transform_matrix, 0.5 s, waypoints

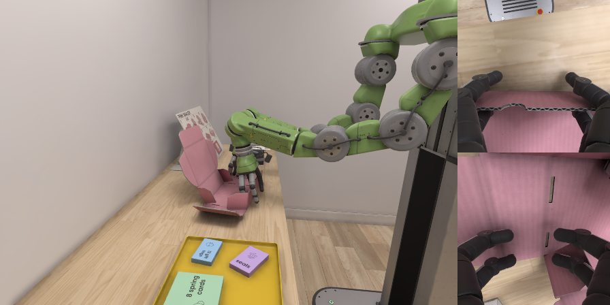R 586 -141 20, 17 21 -96, 14 96 23, 47, tips 18 -31 131, 18 31 130, -18 31 131, -18 -31 130. L 508 22 22, -25 5 -97, 18 98 0, 83, tips 19 49 146, 18 -50 146, -18 -50 146, -18 50 146. Base. Camera 500 915 418, 11 -96 -26, -99 -12 1
right matrix: -0.975 0.139 0.173 0.586 0.173 0.963 0.206 -0.141 -0.138 0.231 -0.963 0.020; gripper: 0.047; thumb: 0.018 -0.031 0.131; index: 0.018 0.031 0.130; middle: -0.018 0.031 0.131; ring: -0.018 -0.031 0.130
left matrix: -0.952 0.180 -0.248 0.508 0.174 0.984 0.047 0.022 0.253 0.002 -0.968 0.022; gripper: 0.083; thumb: 0.019 0.049 0.146; index: 0.018 -0.050 0.146; middle: -0.018 -0.050 0.146; ring: -0.018 0.050 0.146
base: 0.000 0.000 0.000

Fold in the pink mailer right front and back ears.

right matrix: -0.975 0.139 0.174 0.536 0.172 0.967 0.187 -0.200 -0.142 0.212 -0.967 0.039; thumb: 0.018 -0.031 0.130; index: 0.018 0.031 0.131; middle: -0.018 0.032 0.131
left matrix: -0.942 0.180 -0.284 0.503 0.171 0.984 0.056 0.024 0.289 0.004 -0.957 0.005; gripper: 0.084; thumb: 0.018 0.050 0.146; middle: -0.018 -0.055 0.147; ring: -0.018 0.045 0.148
